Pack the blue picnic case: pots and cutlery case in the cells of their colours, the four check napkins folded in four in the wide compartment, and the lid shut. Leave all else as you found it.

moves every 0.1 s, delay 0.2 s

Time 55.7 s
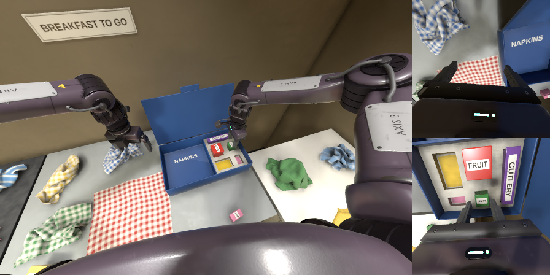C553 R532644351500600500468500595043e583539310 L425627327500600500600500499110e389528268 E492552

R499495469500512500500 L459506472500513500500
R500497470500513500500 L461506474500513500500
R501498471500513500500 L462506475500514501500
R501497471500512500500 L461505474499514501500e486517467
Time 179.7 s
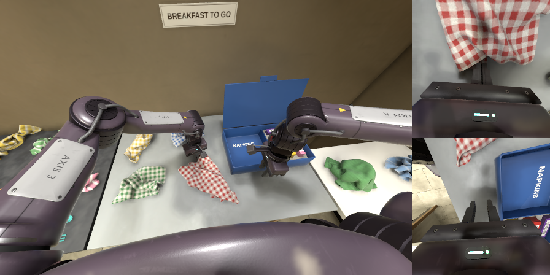C552 R556631307500600500494500600026e620542278 L486668343500600500410500456002e440556300 E492552

hold
L498503498499501500507
hold
L498503498500500500500
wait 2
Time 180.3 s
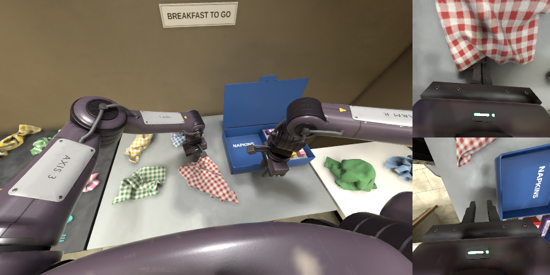C552 R556631307500600500494500600026e620542278 L486668343500600500410500457002e441556300 E492552

hold
hold
R499499498500500502514 L498493495499498500490
R498499497500499503500 L498483493498495499500
R498499496501499504500 L499477493498494499500
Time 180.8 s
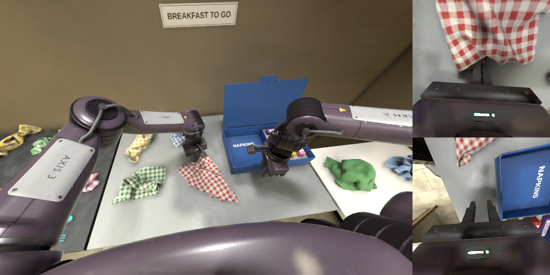C552 R556631307500600499494501600026e620542278 L485668343500600500410500456002e440556300 E492552

R498499496501500504500 L499476492498495499500
R498499496500500504500 L499474492498495499500
R498499496500499504500 L500473492498494499500
R497499496500499505500 L501471490497492498500
